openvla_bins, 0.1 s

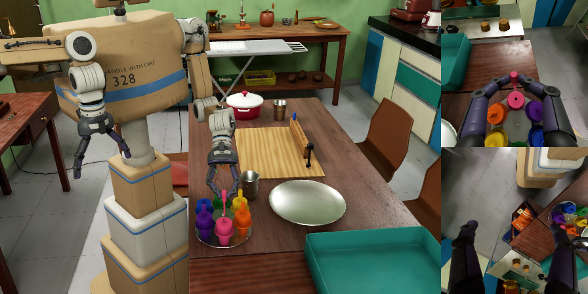R -312 43 1028, 2 88 48, 74 -34 59, 126, tips 0 -74 146, 0 74 147. L 10 141 1152, 4 92 -38, -100 3 -2, 9, tips 0 12 146, 0 -13 146. Base. Camera 882, -2 -88 -48

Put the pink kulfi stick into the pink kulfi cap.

128 128 128 128 128 128 255 128 128 128 128 128 128 128 129 129 128 128 128 0 128 128 128 128 128 128 128 128 128
